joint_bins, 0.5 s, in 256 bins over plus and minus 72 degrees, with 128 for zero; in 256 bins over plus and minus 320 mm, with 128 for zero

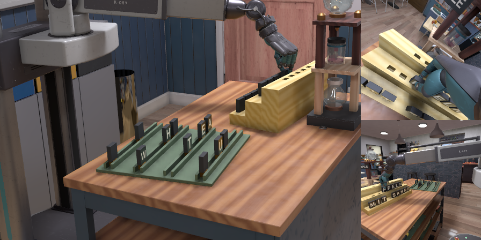R joints -17 84 176 -15 -53 36, 776 209 129, -4 9 -99, 98 -19 -6, 0, tips 15 39 122, 16 62 122, 7 33 70, -8 29 63, -17 31 56. Torso joints 700. Camera 1322 -1745 664, -42 85 -33, 90 42 -5

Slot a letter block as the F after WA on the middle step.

128 128 128 128 128 128 0 128 128 128 128 128 128 128 128 128 128 128 128 128 128 128 128
